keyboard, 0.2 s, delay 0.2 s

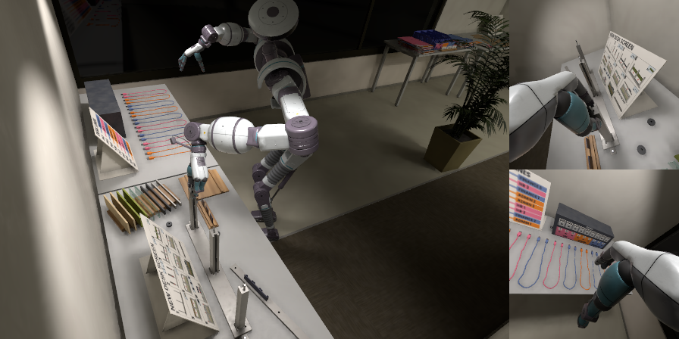R -348 799 2010, 0 100 0, -100 0 -5, 119, tips 21 -14 152, 30 130 154, 6 130 155. L -187 909 951, -21 97 -13, -51 0 86, 9, tips 21 -38 153, 23 -79 155, 9 -56 78. Base. Camera 1150, 5 63 78, 100 -8 0

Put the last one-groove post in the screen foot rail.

L> x1 thumb -3 15 4 index -2 -14 4
